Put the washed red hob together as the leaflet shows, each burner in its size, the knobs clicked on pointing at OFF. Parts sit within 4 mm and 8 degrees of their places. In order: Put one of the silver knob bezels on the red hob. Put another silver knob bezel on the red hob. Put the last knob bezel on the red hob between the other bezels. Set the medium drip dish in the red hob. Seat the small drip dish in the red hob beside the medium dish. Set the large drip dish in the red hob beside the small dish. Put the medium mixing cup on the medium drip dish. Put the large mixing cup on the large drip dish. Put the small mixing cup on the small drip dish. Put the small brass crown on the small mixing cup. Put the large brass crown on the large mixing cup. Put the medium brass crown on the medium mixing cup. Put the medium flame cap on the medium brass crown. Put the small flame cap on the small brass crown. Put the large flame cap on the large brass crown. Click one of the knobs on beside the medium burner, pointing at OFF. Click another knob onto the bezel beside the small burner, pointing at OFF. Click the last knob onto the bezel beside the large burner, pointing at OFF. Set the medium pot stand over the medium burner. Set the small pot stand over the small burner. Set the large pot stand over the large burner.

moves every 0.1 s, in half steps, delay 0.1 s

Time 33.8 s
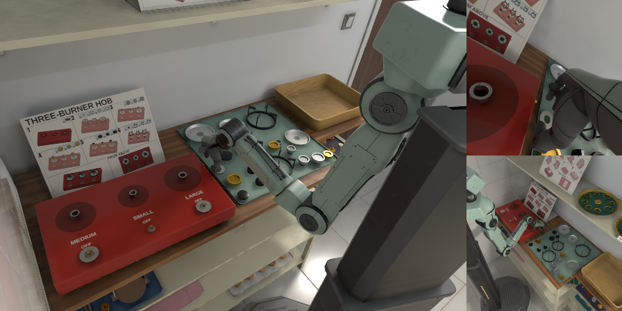C540 R497705482500600500461500592032t521521632i522592633m508552589r487548580e574673402

R537534546502504500500
R526524533502504500500
R513514517
hold
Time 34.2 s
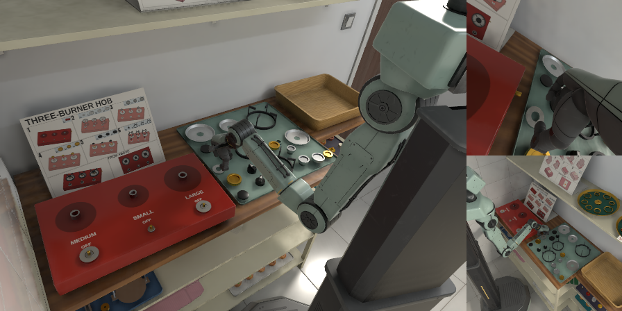C540 R504711491500600499464501593032t521521632i522592633m508552589r487548580e576674403

hold
hold
R500514500
R500528498
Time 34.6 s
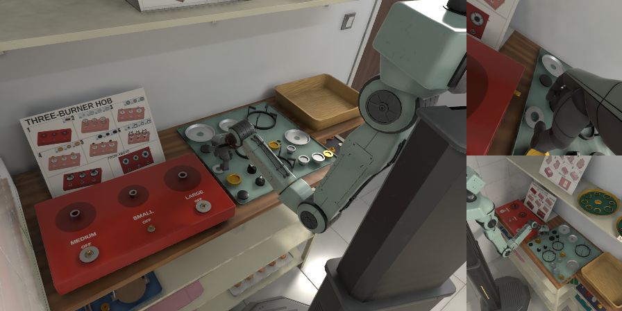C540 R504712492500600500464500593032t521521632i522592633m508552589r487548580e576674403

R500534498
R500532498
R500526500
R500520500
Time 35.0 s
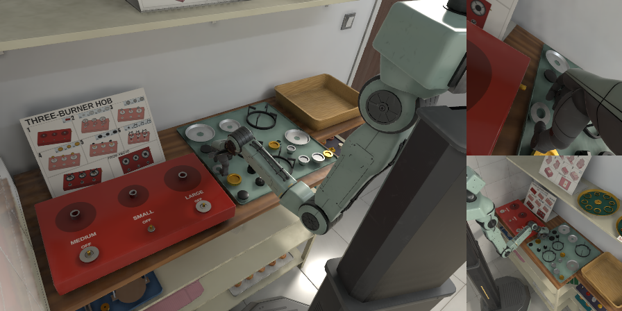C540 R504719491500600500464500593032t521521632i522592633m508552589r487548580e577674402

R500514500
R500510500
R500504500
hold
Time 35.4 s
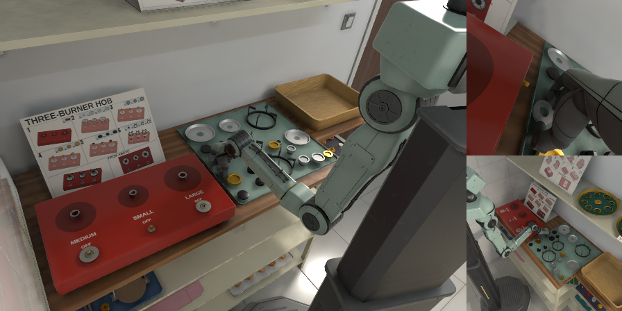C540 R504722491500600500464500593032t521521632i522592633m508552589r487548580e577674402

hold
Rt501504497i500496497
Rt501505497i500495497
Ri501495498
Rt501503499i501496500
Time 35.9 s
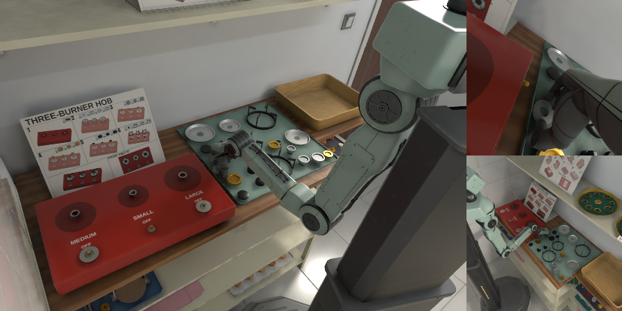C540 R504722491500600500464500593026t522524629i522588630m508552589r487548580e577674402

Ri501495500
Ri500495500
Ri500499499
Rt500505499i500498499m500500498r500500498
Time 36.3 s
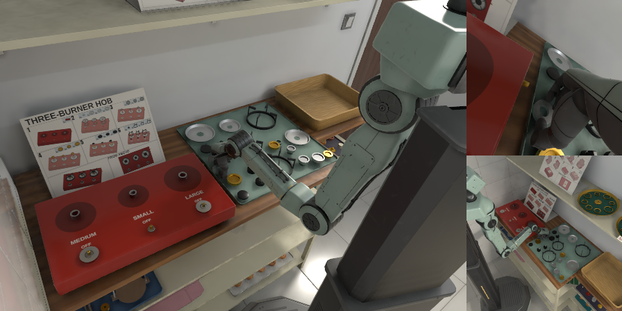C540 R504722491500600500464500593024t522525629i522584631m508552589r487548580e577674402

Rt500507498i501495498m500500496r500500496
hold
Rt500507498i501493498m500500496r500500496
Rm500500496r500500497
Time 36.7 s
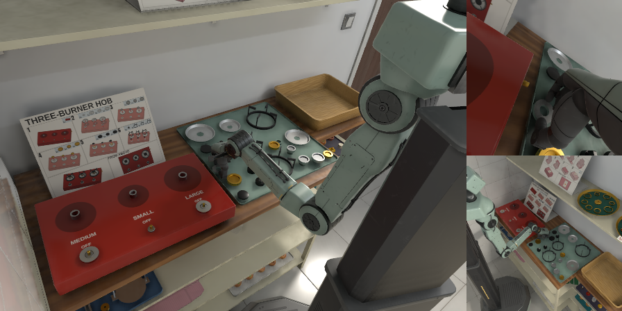C540 R504722491500600500464500593024t522526629i523585630m508553586r487548576e577674402

Rm500500496r500500497
Rm500500496r500500497
hold
R500490498m500500496r500501497
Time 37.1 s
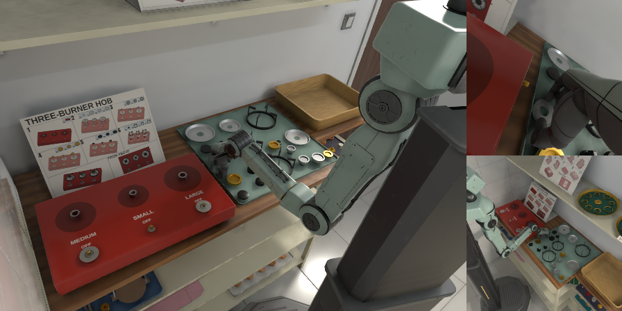C540 R504722491500600500464500593024t522526629i522585630m508553580r487548572e577674402

R498470496
R491450486m500501497r500501497
R484436471
R476432455500498500500r500501498
